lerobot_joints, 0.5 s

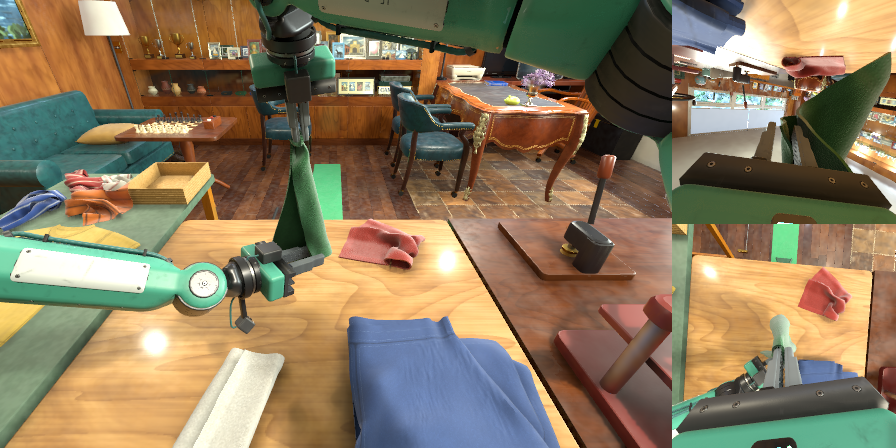R joints 129 3 -103 65 -68 88 45, 655 60 1180, 34 -1 -94, 24 -97 9, 4. L joints 108 44 -125 120 144 25 132, 613 46 956, 61 -77 -17, 78 62 1, 25. Torso joints 510. Base. Head 0 32. Camera 145 1 1322, 85 0 -53, 0 -100 0
{"right_j1.pos": 128.6, "right_j2.pos": 2.8, "right_j3.pos": -102.6, "right_j4.pos": 65.0, "right_j5.pos": -68.4, "right_j6.pos": 88.0, "right_j7.pos": 44.8, "right_grip.pos": 3, "left_j1.pos": 108.1, "left_j2.pos": 44.1, "left_j3.pos": -124.9, "left_j4.pos": 119.9, "left_j5.pos": 144.5, "left_j6.pos": 24.8, "left_j7.pos": 131.7, "left_grip.pos": 22, "t1.pos": 509.6, "forward.pos": 0.0, "left.pos": 0.0, "turn_left.pos": 0.0, "pan.pos": -0.1, "tilt.pos": 31.9}

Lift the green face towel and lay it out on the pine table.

{"right_j1.pos": 128.6, "right_j2.pos": 2.8, "right_j3.pos": -102.6, "right_j4.pos": 65.0, "right_j5.pos": -68.4, "right_j6.pos": 88.0, "right_j7.pos": 45.0, "right_grip.pos": 0, "left_j1.pos": 108.1, "left_j2.pos": 44.1, "left_j3.pos": -124.9, "left_j4.pos": 119.9, "left_j5.pos": 144.5, "left_j6.pos": 24.8, "left_j7.pos": 131.7, "left_grip.pos": 22, "t1.pos": 509.6, "forward.pos": 0.0, "left.pos": 0.0, "turn_left.pos": 0.0, "pan.pos": -0.1, "tilt.pos": 31.9}
